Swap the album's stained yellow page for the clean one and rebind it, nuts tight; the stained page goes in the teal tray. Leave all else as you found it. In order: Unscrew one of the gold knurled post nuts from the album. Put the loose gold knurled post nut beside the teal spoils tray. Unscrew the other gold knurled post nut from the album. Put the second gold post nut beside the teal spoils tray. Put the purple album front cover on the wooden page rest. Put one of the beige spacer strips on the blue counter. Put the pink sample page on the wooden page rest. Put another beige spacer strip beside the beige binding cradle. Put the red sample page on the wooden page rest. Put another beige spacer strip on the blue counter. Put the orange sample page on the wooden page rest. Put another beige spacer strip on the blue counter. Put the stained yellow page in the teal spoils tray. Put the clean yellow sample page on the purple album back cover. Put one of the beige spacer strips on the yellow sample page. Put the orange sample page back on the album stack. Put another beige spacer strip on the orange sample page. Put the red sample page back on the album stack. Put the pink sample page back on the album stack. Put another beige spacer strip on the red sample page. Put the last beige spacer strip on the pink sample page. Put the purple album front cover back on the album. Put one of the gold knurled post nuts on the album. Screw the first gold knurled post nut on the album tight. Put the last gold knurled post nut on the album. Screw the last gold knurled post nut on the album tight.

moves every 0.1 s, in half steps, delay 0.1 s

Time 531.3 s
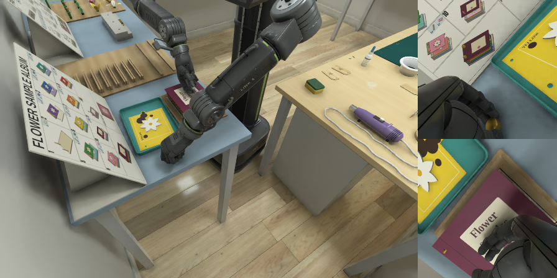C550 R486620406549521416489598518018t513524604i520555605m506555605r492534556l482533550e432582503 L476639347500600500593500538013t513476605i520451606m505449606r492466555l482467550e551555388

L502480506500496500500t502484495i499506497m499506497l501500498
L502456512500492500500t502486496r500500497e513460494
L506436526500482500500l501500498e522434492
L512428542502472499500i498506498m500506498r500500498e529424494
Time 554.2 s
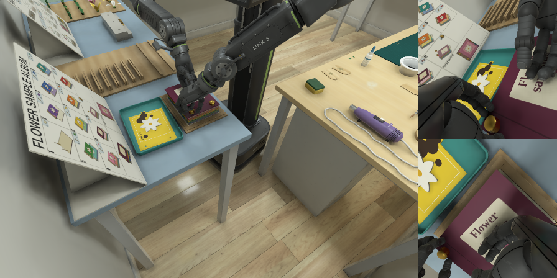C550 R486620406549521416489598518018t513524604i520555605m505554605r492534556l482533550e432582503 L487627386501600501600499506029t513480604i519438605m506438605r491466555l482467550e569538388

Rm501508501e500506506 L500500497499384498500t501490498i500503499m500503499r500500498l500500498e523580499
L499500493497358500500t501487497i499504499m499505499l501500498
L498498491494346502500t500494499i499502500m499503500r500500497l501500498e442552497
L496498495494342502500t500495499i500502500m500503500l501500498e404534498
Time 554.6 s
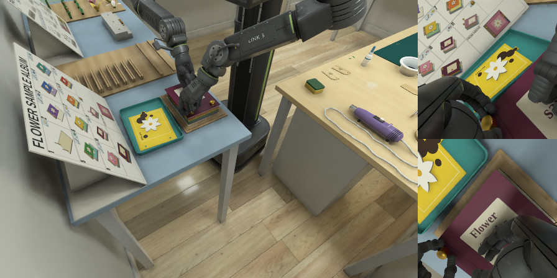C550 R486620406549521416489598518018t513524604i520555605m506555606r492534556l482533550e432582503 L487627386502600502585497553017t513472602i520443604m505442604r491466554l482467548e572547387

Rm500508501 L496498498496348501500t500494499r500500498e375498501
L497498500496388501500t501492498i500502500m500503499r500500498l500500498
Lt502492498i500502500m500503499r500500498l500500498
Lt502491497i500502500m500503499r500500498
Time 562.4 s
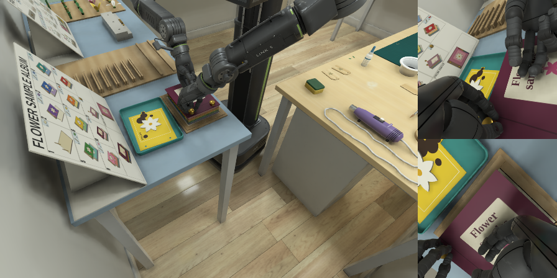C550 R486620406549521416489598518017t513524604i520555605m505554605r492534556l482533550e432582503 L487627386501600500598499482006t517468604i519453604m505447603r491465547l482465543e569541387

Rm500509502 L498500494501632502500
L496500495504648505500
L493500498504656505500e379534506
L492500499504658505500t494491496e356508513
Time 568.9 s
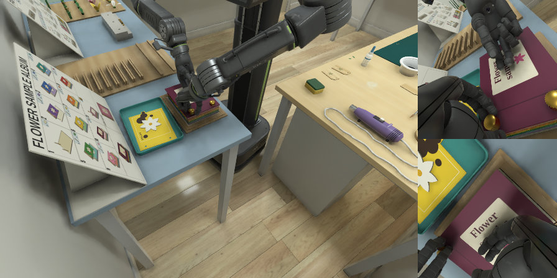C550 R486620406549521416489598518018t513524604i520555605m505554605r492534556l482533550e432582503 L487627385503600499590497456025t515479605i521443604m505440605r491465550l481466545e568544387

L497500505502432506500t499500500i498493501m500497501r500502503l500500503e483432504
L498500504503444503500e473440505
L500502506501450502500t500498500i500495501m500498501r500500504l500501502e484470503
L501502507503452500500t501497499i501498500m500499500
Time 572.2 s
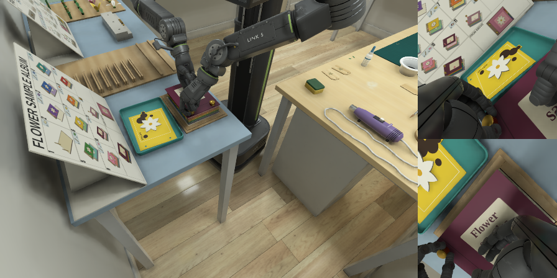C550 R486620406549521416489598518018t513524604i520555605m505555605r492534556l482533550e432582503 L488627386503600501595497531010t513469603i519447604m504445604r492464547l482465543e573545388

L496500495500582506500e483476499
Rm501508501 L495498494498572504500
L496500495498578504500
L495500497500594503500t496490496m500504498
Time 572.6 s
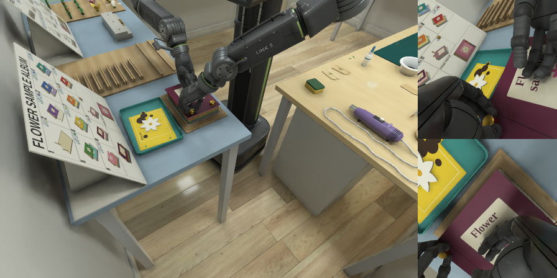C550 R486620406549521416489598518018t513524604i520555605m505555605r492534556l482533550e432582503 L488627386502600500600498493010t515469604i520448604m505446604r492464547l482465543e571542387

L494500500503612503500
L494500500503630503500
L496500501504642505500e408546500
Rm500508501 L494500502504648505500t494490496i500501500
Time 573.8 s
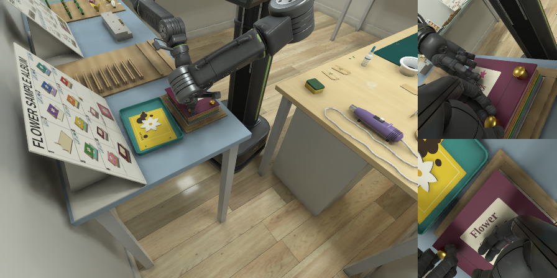C550 R486620406549521416489598518018t513524604i520555605m505555605r492534556l482533550e432582503 L487627385500600500512500401017t516473604i520445604m505443604r492464547l482465543e549555389

Li500501500m500501500
Lt498500499
hold
hold
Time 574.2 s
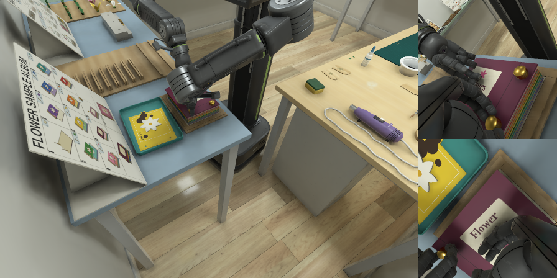C550 R486621406549521416489598518018t513524604i520555605m505555605r492534556l482533550e432582503 L487627385500600501512501401018t514475604i520445604m505443604r492464547l482465543e548555389

hold
hold
hold
Lt500498500
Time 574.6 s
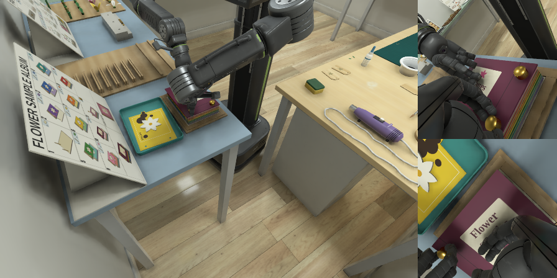C550 R486621406549521416489598518018t513524604i520555605m505555605r492534556l482533550e432582503 L487627385500600501512501401018t514475604i520445604m505444604r492464547l482465543e548555389

Rm501507500
hold
Lt501498500
hold
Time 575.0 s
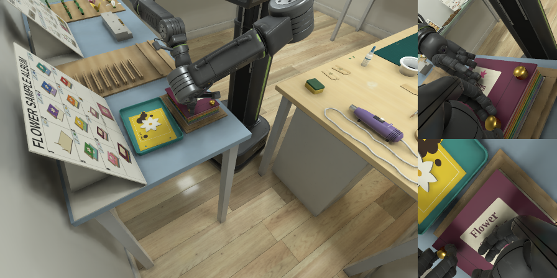C550 R486621406549521416489598518017t513524604i520555605m506554605r492534556l482533550e432582503 L487627385500600501512501401018t514475604i520445604m505444604r492464547l482465543e548555389

hold
Rm500508502
Rm500509502
hold
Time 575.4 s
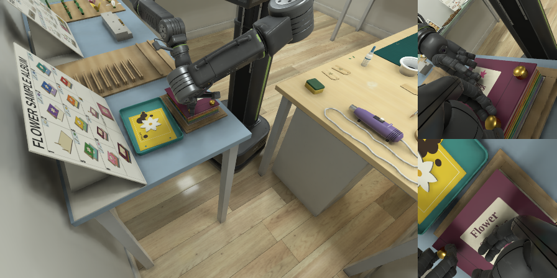C550 R486621406549521416489598518017t513524604i520555605m506554605r492534556l482533550e432582503 L487627385500600501512501401017t515474604i520445604m505444604r492464547l482465543e548555389

hold
hold
hold
hold
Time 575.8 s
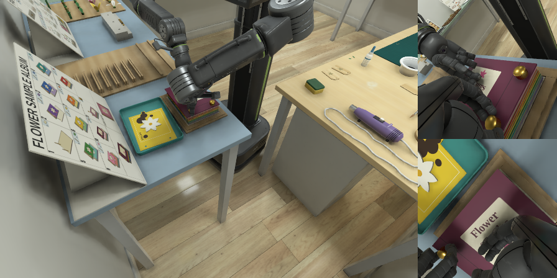C550 R486621406549521416489598518018t513524604i520555605m505555606r492534556l482533550e432582503 L487627385500600501512501401017t515474604i520445604m505444604r492464547l482465543e548555389

hold
hold
hold
Rm500507500
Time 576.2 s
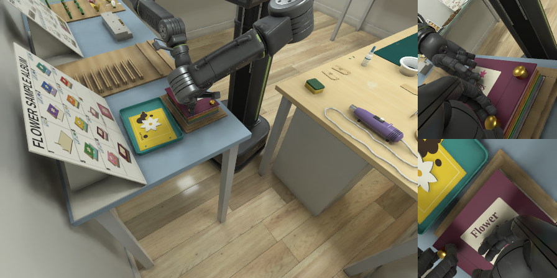C550 R486621406549521416489598518018t513524604i520555605m505555606r492534556l482533550e432582503 L487627385500600501512501401017t515474604i520445604m505444604r492464547l482465543e548555389

hold
hold
hold
hold
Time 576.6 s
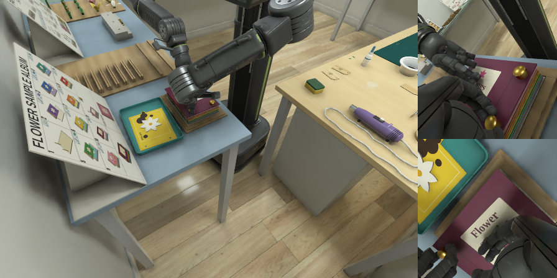C550 R486621406549521416489598518017t513524604i520555605m505554605r492534556l482533550e432582503 L487627385500600501512501401017t515474604i520445604m505444604r492464547l482465543e548555389

Rm500509502 L501500502499454498500
L500500500499404498500
L501500502500364500500e613478488
L501500502501350502500
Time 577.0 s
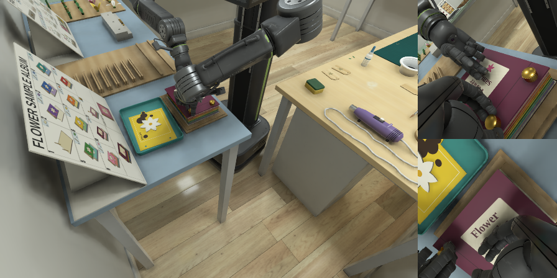C550 R486621406550521416489598518018t513524604i520555605m505555605r492534556l482533550e432582503 L487627385501600499539499408017t515474604i520446604m505444604r492464547l482465543e553555388

L503498503501358502500
L500500503500370503500t500501500i500498501e562446499
L498500504501384504500t498499500i500496501m500502501r500502509l501502507
L498498504501406504500t498498500m500503501
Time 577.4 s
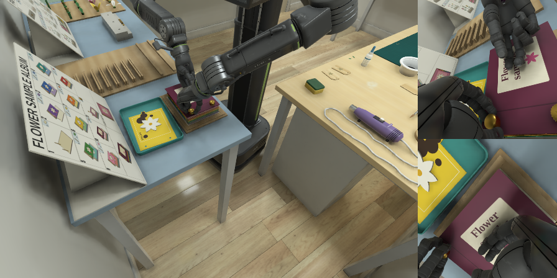C550 R486620406549521416489598518018t513524604i520555605m505555606r492534556l482533550e432582503 L487627385502600499592497462016t515474604i520446604m505444604r492464547l482465543e569549387

L500500506501426504500t499502500m500503501e481430503
L499500508503440503500m500504501
L499500508503444503500t502494499i500501500m500501499e524522501
Rm501508500 L500500506501444502500t502485496i499506499m500504498r500500498l500500498
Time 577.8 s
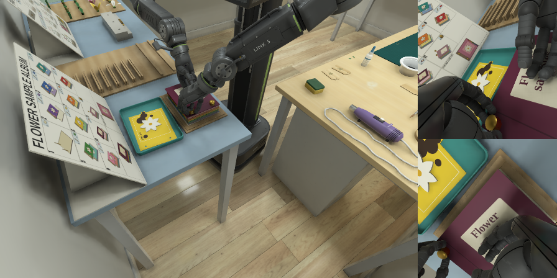C550 R486621406549521416489598518018t513524604i520555605m505554606r492534556l482533550e432582503 L487627385501600500600499503017t512476604i520443605m505448605r492466556l482467550e568538388

L500500500498452501500t503479493i499509498m500507497e540558500
Li499508498m500509496r500500497
L497498500498484501500t503482493i499506498m499511495l501500498
Rm500509501 Li499506498r500500498
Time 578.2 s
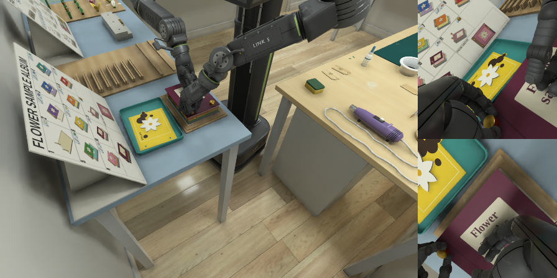C550 R486621406549522416489598518017t513524604i520555605m506554604r492534556l482533550e432582503 L487627386500600500596499526010t513471603i520448604m505448604r492466553l482467548e574545388

Rm500510502 Lt502482493m500510496r500500498l501500498
L497502503t502481493r500500498l500500498
L497502503500510500500
L498502504500530500500r500500498l500500498e496500501
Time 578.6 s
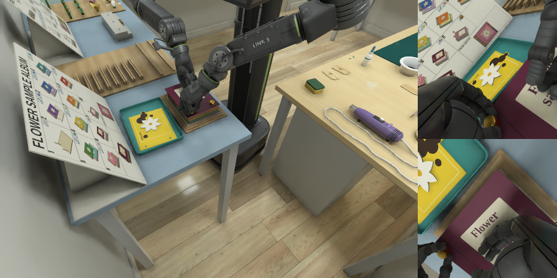C550 R486620406549521416489598518018t513524604i520555605m505555605r492534556l482533550e432582503 L487627386500600501596499527010t513471604i520448604m505449604r492466550l483467545e574546388

L498502504500546500500e496500498
L500502503498558501500e500510500
L498502501498562501500r500499498l500499499
L498502501500564503500
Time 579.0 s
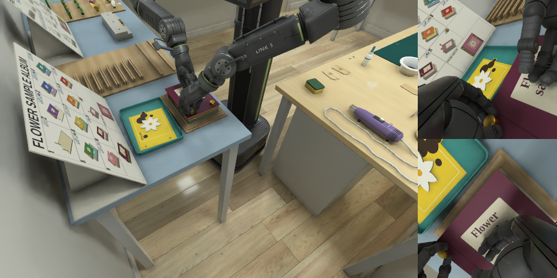C550 R486620406549521416489598518018t513524604i520555605m505555605r492534556l482533550e432582503 L487627386501600500600499504009t514470604i519448604m505448604r492466549l483467544e574546388

L497502503501564502500t499482492
L498502504501564502500
L498502504501564502500t497483493i499507498r499499499l500499500
L498502504500564503500
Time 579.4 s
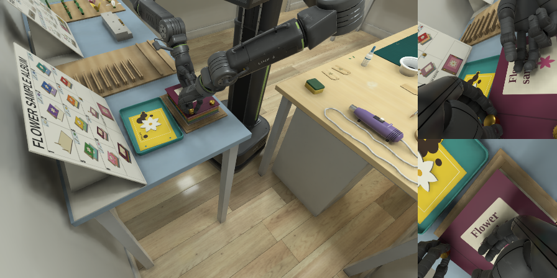C550 R486620406549521416489598518018t513524604i520555605m505555605r492534556l482533550e432582503 L487627385501600500596499470009t516470604i520448604m505449604r492465547l482466543e574550388

L498502504500564503500
L498502504501566502500
Rm500508500 L498502504501566502500
L500502503501564502500t496482493i499506498r500499500
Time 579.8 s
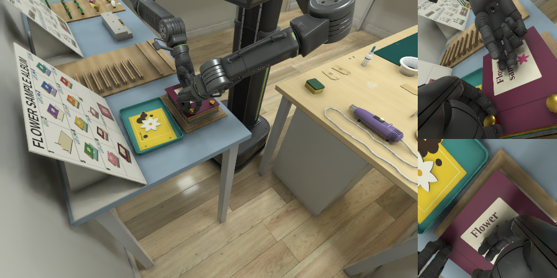C550 R486620406549521416489598518018t513524604i520555605m505555605r492534556l482533550e432582503 L487627385500600500580500439009t515470604i520448604m505449604r491465547l482465543e570554388

L500502503501564502500e448512500
L498502504500564500500
Rm501509502 L498502504500564500500e436502502
L500502503500564500500
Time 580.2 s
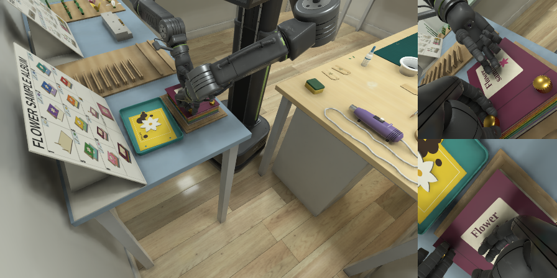C550 R486620406549521416489598518017t513524604i520555605m505554605r492534556l482533550e432582503 L487628385500600500550500414009t513471604i520449604m505449604r491464547l482465543e560557388

Rm501509502 L498502501500564500500
L498502501500564500500e433498507
L498502501500554500500t499490496i500502499m500504498
L498502501500536500500t499500500i500501500m500501500
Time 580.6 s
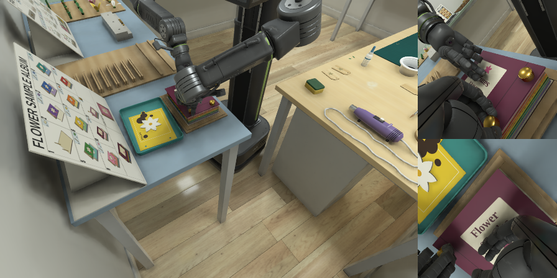C550 R486620406549521416489598518018t513524604i520555605m506555606r492534556l482533550e432582503 L487627385500600500523500403010t514471604i520449604m505449604r491464547l482465543e553557388

Rm500508500 Lt498501500i500499500m500499500
Lt498501500i500498500m500498500
Lt499501499i500497500m500497500
Lt499502499i500496500m500496500
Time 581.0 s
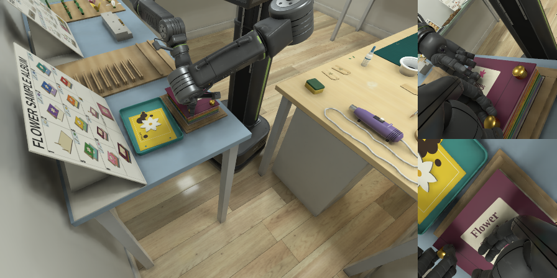C550 R486620406549521416489598518017t513524604i520555605m505554605r492534556l482533550e432582503 L487628385500600500512501401013t514474604i520448604m505448604r491464547l482465543e549556389

Lt499504500i500495501m500495501
Lt499504500i500495501m500495501
Lt499502500i500495501
Lm501496501
Li500496501
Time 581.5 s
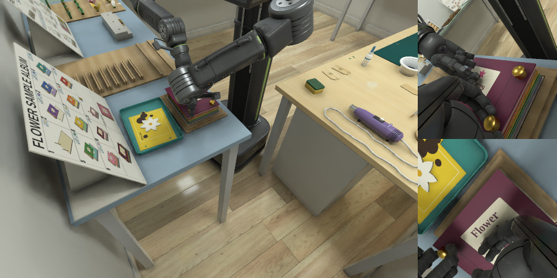C550 R486620406549521416489598518018t513524604i520555605m505554605r492534556l482533550e432582503 L487628385500600501511501401021t513477604i519444604m505444604r491464547l482465543e549556389

Rm500509502
hold
L500502503500488500500m500499501
Rm501508501 L498500501500454500500e533492493
L498498501499418498500
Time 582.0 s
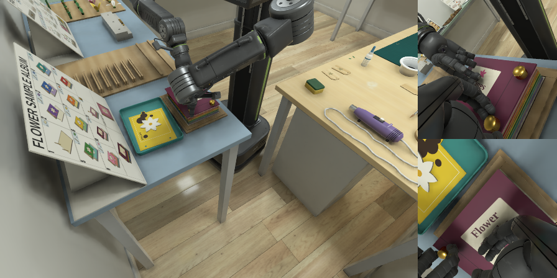C550 R486620406549521416489598518018t513524604i520555605m505555606r492534556l482533550e432582503 L487627385500600501518501402023t512477604i519442604m506442604r491464547l482465543e551556388

L498498501499392498500i501499500m499500500
Rm500508500 L501500502500378500500e600476494
L501500502501374502500m500501500
Rm500508500 L501500502500376503500t500499501i500500501m500502501r500502508l500502507e572458499
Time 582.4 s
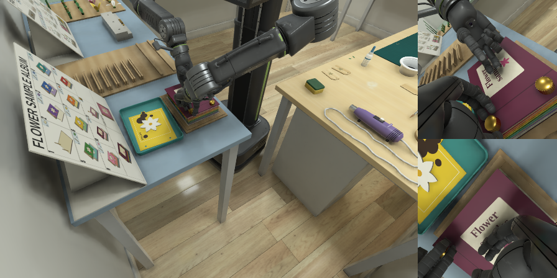C550 R486620406549521416489598518018t513524604i520555605m506555605r492534556l482533550e432582503 L487627385501600499566499425023t512477604i520442604m505442604r491464547l482465543e561554387

Rm500508501 L501500504500388503500t500497501i500502501m500503501e554458501
L501500504500400503500m500503501
L500500506501418504500t500496500i499503500m500504500e517462501
L498500504501446504500t500495500i499504500m500499500
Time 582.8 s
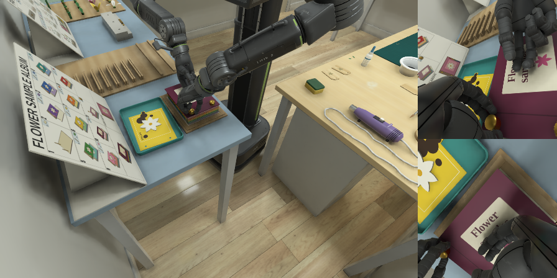C550 R486620406550521416489598518018t513524604i520555605m505555605r492534556l482533550e432582503 L487627385502600499598498482017t511475605i520445605m505446605r491466555l482467550e572545387

Lt501495500
L498500504501490502500t503494499i500504500e507510499
L498500504t503498499i500504500
L500502506t504493499i500501500m500501500
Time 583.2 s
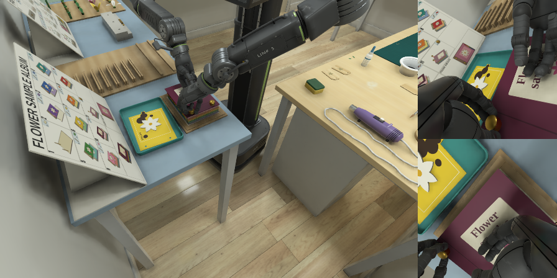C550 R486620406549522416489598518018t513524604i520555605m505555605r492534556l482533550e432582503 L487627385500600500600500493016t509475605i520447605m505444605r491466555l482467550e572544388

L501504507500506500500t505484496i499504499m500505499r500500499l501500499e504516502
L501504507500524500500t506476492i499507497m500509497r500500498l501500498
L500504506500544500500t506473489i499509496m499509496
L498504504500556500500t507475490r500500498l501500498
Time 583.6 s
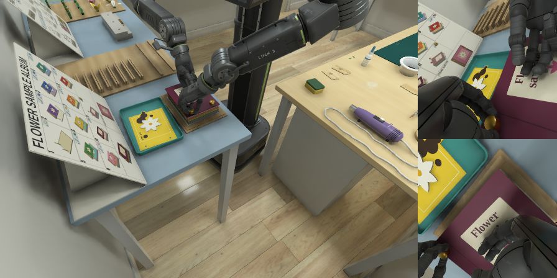C550 R486620406549522416489598519018t513524604i520555605m505555605r492534556l482533550e432582503 L487627385500600500599500487011t507472604i520449605m505448604r492466554l482467548e574546388

L500502506501562502500i498509497m500507497r500500498l501500498
L500502506501564502500r500500498
L500502506501564502500r500500498l500500498
L500502506500564500500
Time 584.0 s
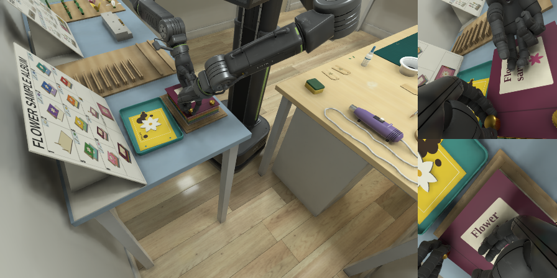C550 R486620406549522416489598519018t513524604i520555605m505555605r492534556l482533550e432582503 L487627385500600500588500452008t508470604i519449604m505449604r492466551l483467546e572553388

L500502506502564499500r500500498l500500498e457518499
L501502504502566499500
L501502504500566500500i499510497r500499498l500499499
L501502504500566500500
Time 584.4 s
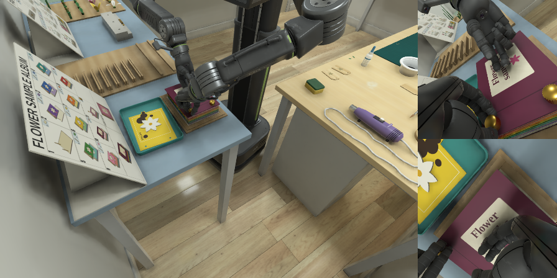C550 R486620406549522416489598518018t513524604i520555605m505554605r492534556l482533550e432582503 L487627385500600500569500428009t508470604i519449604m506449604r492466549l482467544e567555388

L501502504500564500500e439506502
L501502504500564500500
L501502504500564500500t505477491r500499499l500499499
Rm501508501 L501502504499564498500e438502508
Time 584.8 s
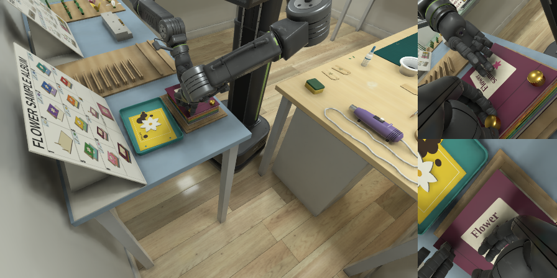C550 R486620406549521416489598518018t513524604i520555605m505554605r492534556l482533550e432582503 L487627385499600500536501407009t509470604i519448605m506449604r492465548l482466544e556557388

L500502503499558498500t502486495i500506498m500504498e436496508
L500502503500540500500t500498500i500501500m500501500r500501500l500501501
Lt500501500i500499500m500499500r500501501e469490503
Lt499501500i499498500m500498500
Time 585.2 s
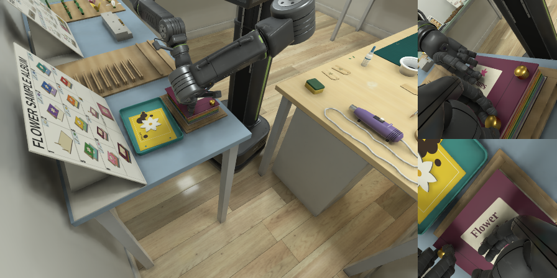C550 R486620406549521416489598518017t513524604i520555605m505554605r492534556l482533550e432582503 L487627385500600500513500401011t510472605i519448605m506448604r492465548l482466544e550556389

Lt499501500i500498500m500498500
Lt500502500i500497500m500497500
Lt501508499i500494500m500494500r500500502l501500501
Lt503509499i500494500r500500503l500500503
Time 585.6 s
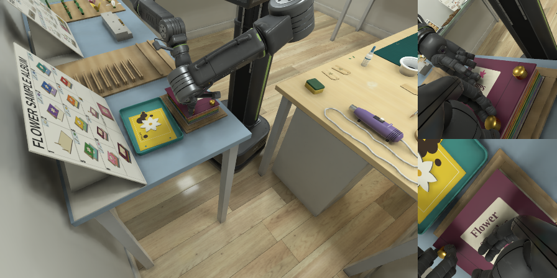C550 R486620406549521416489598518018t513524604i520555605m506554605r492534556l482533550e432582503 L487627385500600500511500401017t509474604i519444605m506444604r492465549l482467544e548555389

Rm500509502 Lt504509500i501494501m500498501
Lt502503500i501493501
Lt501499501r500500502l500500501
Li501494501l500500501
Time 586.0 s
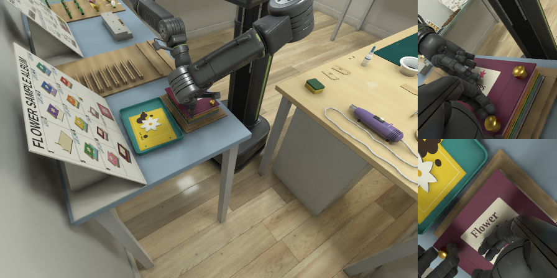C550 R486621406549521416489598518018t513524604i520555605m505556606r492534556l482533550e432582503 L487627385500600501511501401028t512481604i520440605m506442605r492465552l482467547e548555389

Rm500507500 L501502502499496498500i501495501l500500501
L500502500499466498500t500499500m500499501r500501503l501501503
Rm500507500 L498500501499428498500
L498500501500396500500e585488488
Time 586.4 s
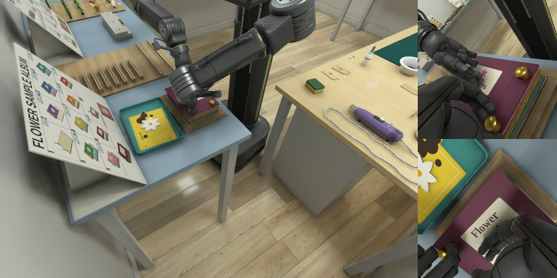C550 R486620406549521416489598518018t513524604i520555605m505555605r492534556l482533550e432582503 L487627385500600500520500402027t513480605i520439605m506442605r492466555l482467549e549555389

L501500502500380500500m499500500
L501500502501374502500
L501502502500374503500t500497500i499502500m500502500e584462500
L500502503500386503500t500495500i499506500m500505500
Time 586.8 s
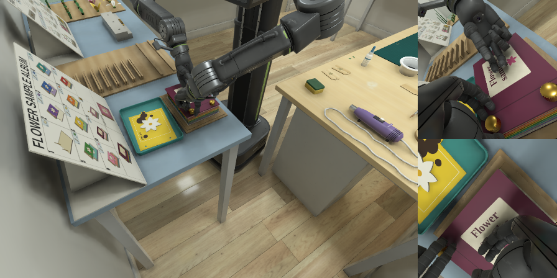C550 R486620406549521416489598518018t513524604i520555605m505554605r492534556l482533550e432582503 L487627385502600500580499440027t513479605i521437606m505442605r492466556l482468550e567550387

L500502503500400503500t500495500i499506500e537454503
L500502503500412503500t500495500i499506500m500505500e514454501
L498500504501436504500t500495500i499506500m500505500
Lt500495500i500506500m500505500
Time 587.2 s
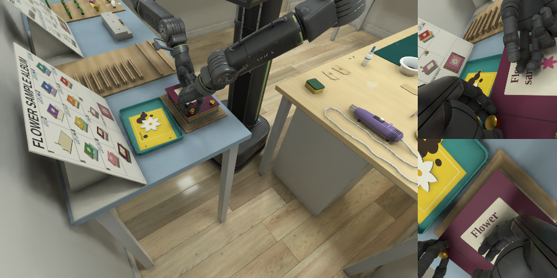C550 R486620406549521416489598518017t513524604i520555605m505554605r492534556l482533550e432582503 L487627385501600500599499483016t513474605i520444605m505448605r492466556l482468550e571545387

Lt500500499i500506500m500505500e503502500
Lt501500499i500506499m500500499
Rm501508501 L501504504i500506499
L502504506t502491498i499503499m500504498l500499499e506514500
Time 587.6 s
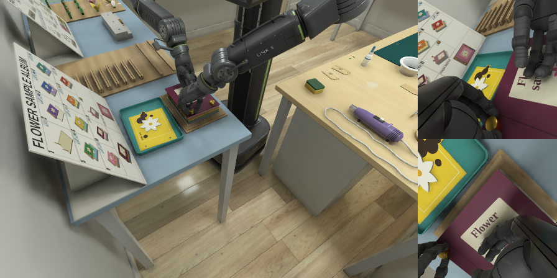C550 R486621406549521416489598518017t513524604i520555605m505554605r492534556l482533550e432582503 L487627385500600500600500493013t511475604i520450606m505449605r492466556l482468550e572543388

L502504506499514498500t503483495i498506498m500509497r500500498l500500498e510528499
L501504504499534498500t504476491i498509496m499513495
L501504502500552500500t504476491i498510496r500500497l501500498
L500504503501560502500l501500498
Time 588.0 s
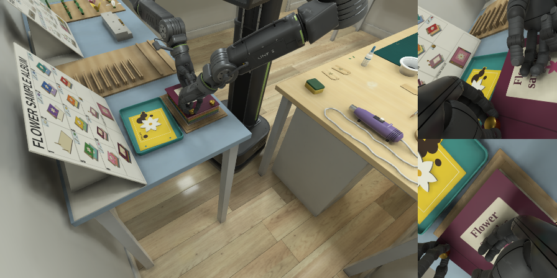C550 R486621406549521416489598518017t513524604i520555605m506554605r492534556l482533550e432582503 L487627386500600500599499484009t512472604i520451605m504451605r492467554l482468549e573546388

L500502503501564502500r500500498
Rm500509501 L500502503501564502500t501478491r500500498l500500498
L500502503501564502500
L500502503501564502500t498479491i499511496m501510495r500500498l500500498
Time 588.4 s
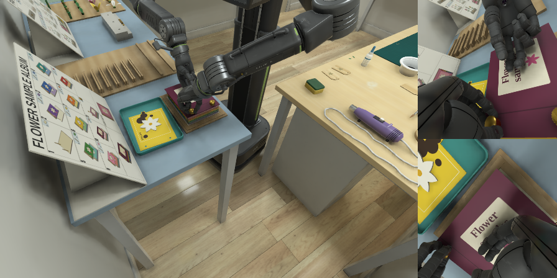C550 R486620406549521416489598518017t513524604i520555605m505554605r492534556l482533550e432582503 L487627385500600500585500448008t515472604i519450605m503452605r492467551l483467546e571553388

Rm500509501 L500504503500564500500
L500502503500564500500t497479491r500500498l500499498e450514500
L501502504500564500500
L500502503500564500500
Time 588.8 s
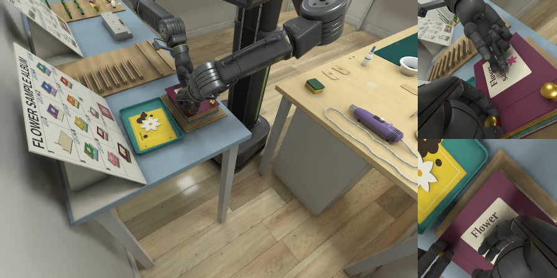C550 R486620406549521416489598518018t513524604i520555605m505554605r492534556l482533550e432582503 L487627385500600500563500422008t513472604i521451605m504452605r492467549l482467544e564556388

L501502502500564500500t498478491i497509496r499499499l500499499e436504502
L501502502500564500500
L500502500500564500500
L500502500500564500500t499481493i499508497m500508496r500499499l500499500e437500509
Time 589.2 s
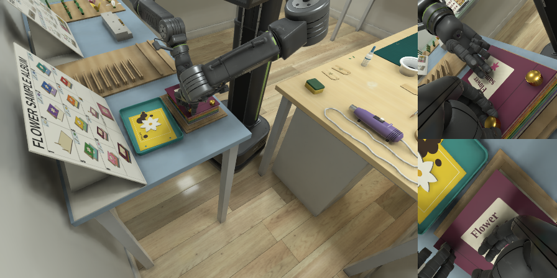C550 R486620406549521416489598518018t513524604i520555605m505554605r492534556l482533550e432582503 L487627385499600500536501407008t512472604i519451605m504452605r491466548l482466543e557556388

L500502500499550498500t499492498i500504499m500504499
Lt500501500i501500500m500501500r500501500l500501500e463488506
Lt500501500i500499500m500499500r500501501l500501500
Lt500502500i499498500m500498500
